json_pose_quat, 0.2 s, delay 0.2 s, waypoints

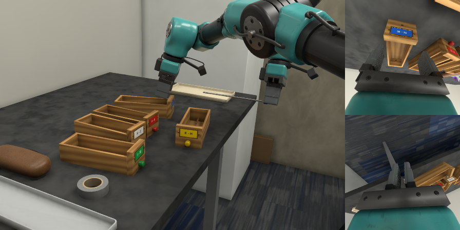R 545 -218 870, -8 33 -94, -25 91 34, 12. L 840 -58 870, 20 14 -97, -56 83 1, 82. Camera 164 651 1163, 62 -69 -36, -74 -68 3
{"right": {"position": [0.545, -0.218, 0.870], "rotation": [0.020, 0.131, -0.976, -0.171], "gripper": 0.012}, "left": {"position": [0.840, -0.058, 0.870], "rotation": [0.115, -0.290, 0.949, 0.040], "gripper": 0.082}}

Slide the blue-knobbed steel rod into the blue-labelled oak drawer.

{"right": {"position": [0.500, -0.230, 0.870], "rotation": [0.027, 0.129, -0.967, -0.218], "gripper": 0.001}, "left": {"position": [0.841, -0.068, 0.869], "rotation": [0.116, -0.290, 0.949, 0.040]}}
